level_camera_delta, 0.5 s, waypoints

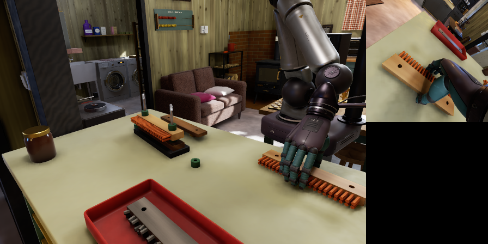R 287 325 476, 0 100 0, -74 0 -68, 82, tips 15 -2 124, 21 95 126, 4 95 125, -12 96 122, -28 97 106. Base. Camera 1294, -1 35 94, 100 4 0

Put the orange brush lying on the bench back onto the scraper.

R500500501500500500488t500507500i500495500m500493500r500493500l500496502 B500500500
